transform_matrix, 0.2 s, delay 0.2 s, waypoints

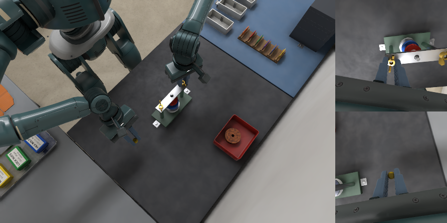R 456 -207 87, 50 0 -87, -1 -100 -1, 15. L 455 48 133, 0 -1 -100, -34 -94 0, 15. Base. Camera 677 -271 864, -24 26 -94, 76 65 -2
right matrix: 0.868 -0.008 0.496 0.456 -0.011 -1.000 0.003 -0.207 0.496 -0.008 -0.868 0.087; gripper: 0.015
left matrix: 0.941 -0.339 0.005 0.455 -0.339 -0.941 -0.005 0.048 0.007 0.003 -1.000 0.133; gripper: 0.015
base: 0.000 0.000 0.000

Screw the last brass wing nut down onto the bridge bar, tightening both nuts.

right matrix: 0.873 -0.014 0.487 0.451 -0.016 -1.000 0.000 -0.209 0.487 -0.007 -0.873 0.115; gripper: 0.008
left matrix: 0.816 -0.578 0.003 0.455 -0.578 -0.816 -0.007 0.048 0.007 0.003 -1.000 0.130; gripper: 0.008
